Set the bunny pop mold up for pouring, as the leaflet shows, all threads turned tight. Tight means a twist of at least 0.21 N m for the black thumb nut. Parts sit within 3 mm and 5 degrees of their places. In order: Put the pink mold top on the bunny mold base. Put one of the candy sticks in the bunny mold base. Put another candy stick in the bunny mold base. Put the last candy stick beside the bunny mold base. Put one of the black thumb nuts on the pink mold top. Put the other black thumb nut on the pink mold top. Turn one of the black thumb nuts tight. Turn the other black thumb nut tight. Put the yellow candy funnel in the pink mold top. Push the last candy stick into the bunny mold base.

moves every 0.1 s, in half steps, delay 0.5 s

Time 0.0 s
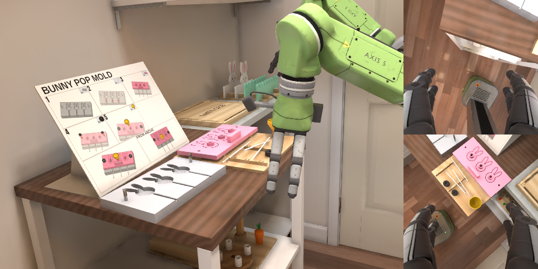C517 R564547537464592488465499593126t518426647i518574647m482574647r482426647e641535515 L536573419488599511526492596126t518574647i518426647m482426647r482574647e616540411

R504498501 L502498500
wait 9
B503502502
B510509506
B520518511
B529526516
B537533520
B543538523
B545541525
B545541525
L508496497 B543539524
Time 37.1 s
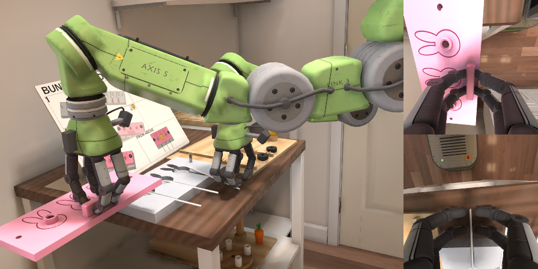C517 R515595456499600500444500417012t518486630i518514631m482514630r482486631e587556473 L456572399497600503583504444007t518511645i518488646m482488646r482511646e532532398

R513428583515444508500 L546500595502500502500
R514448603519430509500 L544500593
R515470615523424509500 L539504584
R514486619527422508500 L536508574t500470482i500548458r500457472
R514494619532420504500 L530510561
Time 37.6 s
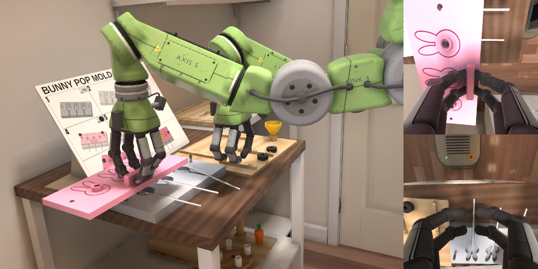C517 R516580460498600502452500412013t518486630i518515631m482514630r482486631e587546474 L468571425495600503583505444007t518511645i518488646m482488646r482511646e542533406

R514496617534420503500 L524512548
R514498617536422499500 L516514530502500502500
R514498617539422497500 L512514518
R514498619541424496500 L507512509
R512500617543426494500e517508508 L503506505e498514502
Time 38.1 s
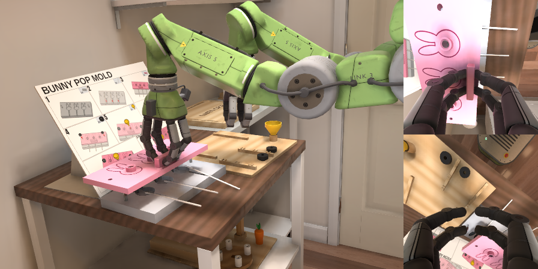C517 R519568488485598514514516402013t518486630i518515631m482514630r482486631e598541482 L479573449495600503583506444007t518511645i518488646m482488646r482511646e548533413

R512500619546428490500 L502502500
R514500619548430490500
R514498619550430487500 L502498498
R516498619553432485500
R517498611551440485500
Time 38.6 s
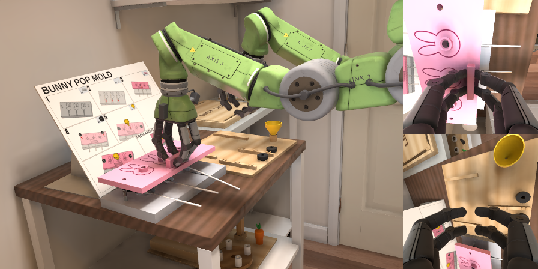C517 R522568521471591529574541447013t518486630i518515631m482514630r482486631e608545487 L483578457494600503583506445007t518511645i518488646m482489646r482511646e549535416

R518500603549448484500
R516498591542456486500
R514496577536464487500
R512498558530474490500
R510498542521482493500
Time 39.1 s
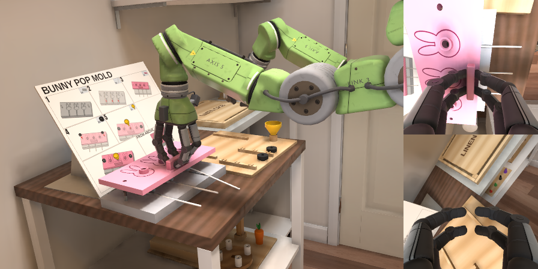C517 R525568551459581542591538516013t518486630i518515631m482514630r482486631e614548491 L483579457494600503583507444007t518511645i518488646m482489646r482511646e549536416

R508498527515488496500
R506496515508492499500
R503498506
R502498500502500500500
hold
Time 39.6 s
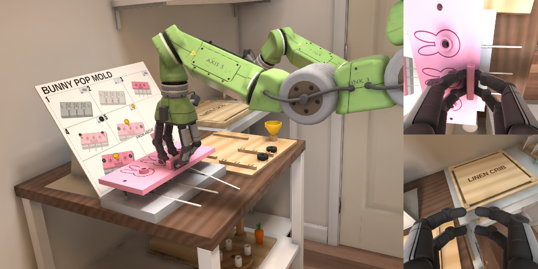C517 R529569577450570551576507565013t518486630i518515631m482514630r482486631e614549495 L483579458494600503583507444007t518511645i518488646m482489646r482511646e549536416

hold
hold
hold
L502496500
R501498496
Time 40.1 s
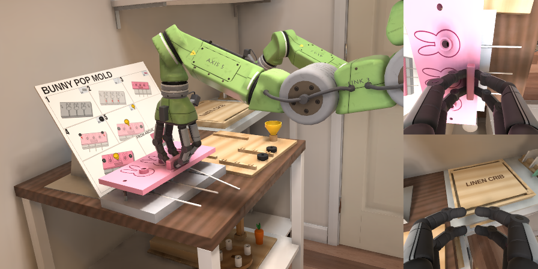C517 R530568582448567553572501570013t518486630i518515631m482514630r482486631e615550496 L483579458494600503583507444007t518511645i518488646m482489646r482511646e549536416

L504496501
hold
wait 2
Rt500498502i500501501m500502502r500498502
Rt500487511i500512510m500513511r500487511
Rt500468518i500534518m500534518r500466518
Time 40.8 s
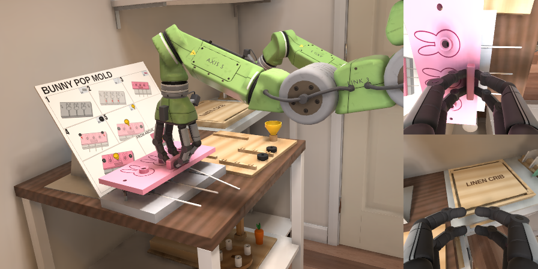C517 R530568581448567553572501570013t518486630i518515631m482514630r482486631e615550496 L483578458494600503583507444007t518511645i518488646m482489646r482511646e549536416

Rt500451515i500546515m500546515r500454515
Rt500455505i500543506m500543506r500458506
Rt500470499i500531499m500531499r500469499
Rr500484497
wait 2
Rt500508500i500495500m500495500r500504500 L500500498
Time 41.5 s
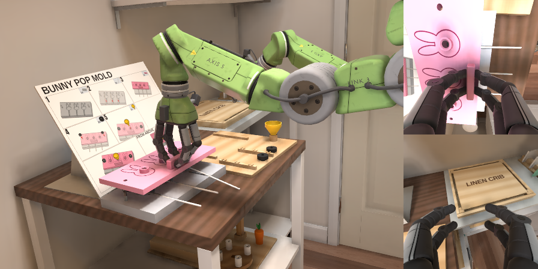C517 R530568582448567553572501570071t518456648i518543648m482543648r482457648e615550496 L483578458494600503583507444007t518511645i518488646m482489646r482511646e549536416

Rt500513500i500489500m500489500r500510500 L499504496
Ri500489499m500489499r500512500 L499506494502502500500
Rt500508499i500490499m500490499r500511499 L499506494
Rt500505499i500490499m500489499r500511499 L501506496
Rt500505500i500488500m500488500r500512500 L500506498
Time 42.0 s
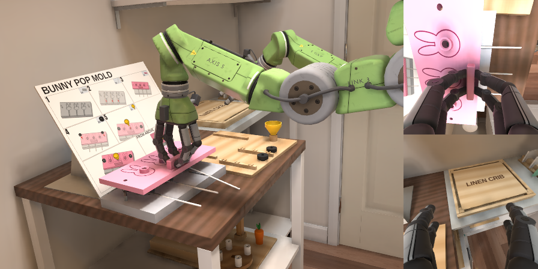C517 R530568581448567553572501570126t519426647i518574647m482574647r482427647e615550496 L483578458494600503583507444007t518511645i518488646m482489646r482511646e549536416

Rt500505500i500488500m500487500r500513500 L502508498
Rt500506500i500487500m500487500r500513500 L502508498r500457470
Rt500507500i500488500m500487500r500512500 L502510498
Rt500508500i500488500m500488500r500512500 L502508498
Rt500509500i500488500m500488500r500512500 L502508498
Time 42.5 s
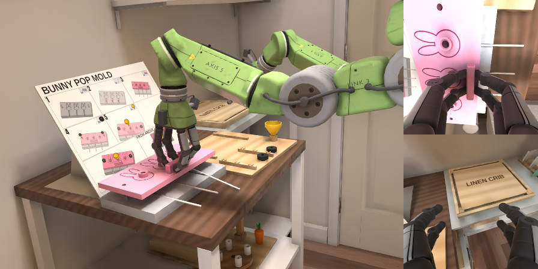C517 R530568581448567553572501570102t519441647i518559647m482559646r482442646e615550496 L482581457495600504582507444007t518511645i518488646m482489646r482511646e549537415

Rt500509500i500488500m500488500r500512500 L502508500
Rt500509500i500488500m500488500r500512500 L502508500
Rt500510500i500488500m500488500r500512500 L500506498
Rt500512500i500490500m500494500r500506500 L500504498
Rt500512500i500495500m500495500r500505500
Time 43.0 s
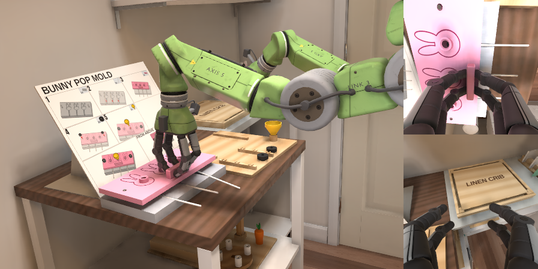C517 R530568582448567553572501570074t518450647i518541646m482540646r482460646e615550496 L482584457494600504582507444007t518511645i518488646m482489646r482511646e550539415

Rt500512500i500496500m500496500r500503500
Rt500501500m500498500
Rt500504499i500491498m500491498r500509498 L502498498
Rt500504500i500499500m500499500r500501500
Rt500504499i500498499m500498499r500502499
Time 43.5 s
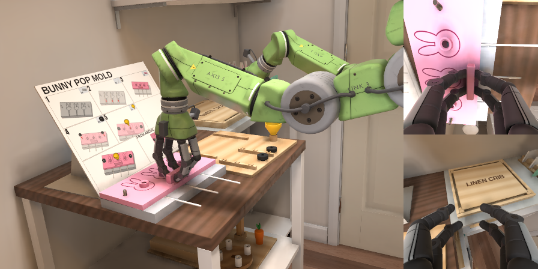C517 R530568581448567553572501570042t518465647i518524647m482524646r482477646e615550496 L482587457494600504582507444007t518511645i518488646m482489646r482511646e550540415

Rt500501500i500503501m500503501r500497501 L502500498500500500500t500475486i500542469m500542468r500463478
Rt500501500m500501501r500499501 Lt500490496i500519491m500519491r500484494
Rt500504499i500496499m500496499r500504499 Lt500501500i500500501m500500501r500500501
Rt500501500i500501500m500501500r500499500 Lt500501500i500499500m500499500r500501500
Rt500501500 Lt500501500i500499500m500499500r500501500
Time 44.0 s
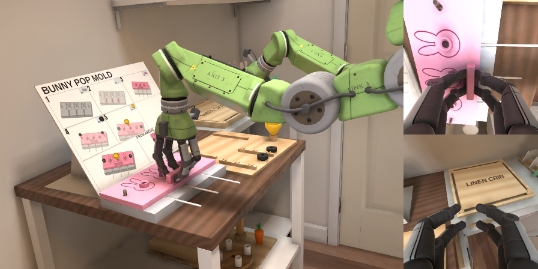C517 R530568581448567553572501570025t518476646i518517646m482517646r482483646e615550496 L482587457494600504582507444007t518511645i518488646m482489646r482511646e550540415

Rt500500501m500503501 Lt500502500i500499499m500499499r500501499
Lt500505500i500495499m500495499r500505499
Lt500508500i500493499m500493499r500508499
Lt500506501r500509500
Lt500503501i500496501r500505501
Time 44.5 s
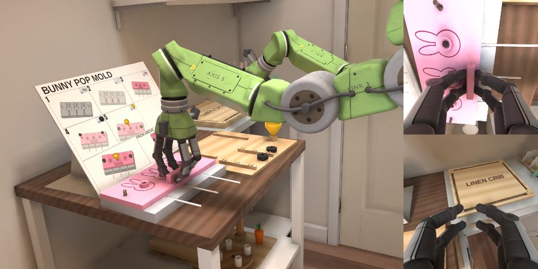C517 R530568581448567553572501570022t518480646i518517646m482517646r482483646e615550496 L482587457495600503582506444010t518513646i518487647m482487647r482513647e550540415

Li500499501m500499501
L502498500r500499501
Lr500499500
hold
L502496498t500502500i500498500m500498500r500501500
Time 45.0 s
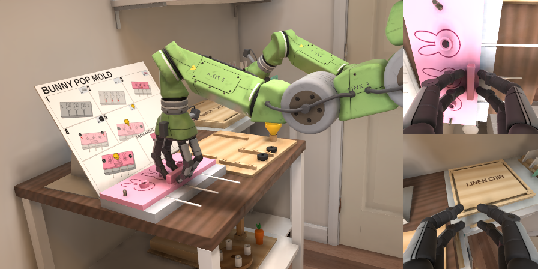C517 R530568582448567553572501570023t518480647i518519646m482520647r482481646e615550496 L482587457495600504582507444022t518520646i518481646m482481646r482518646e550540415

L502484498t500505500i500494500m500494500r500505500
L504470499t500505500
L519466509500494500500i500496500m500496500
L539470522500488498500
L564478537500482498500
L584488550501476496500
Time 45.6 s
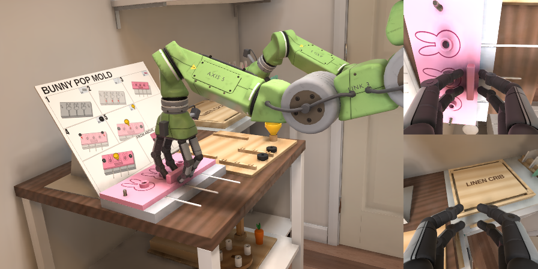C517 R530568582448567553572501570023t518480647i518519646m482520647r482480646e615550496 L482586457495600504582507444028t518522647i518478647m482478647r482522647e550540415

L595494557499472496500
L601496560499470496500
L601498560501470496500
Re505472497 L601500560501472494500e522516513
L597502558501472494500e515520520
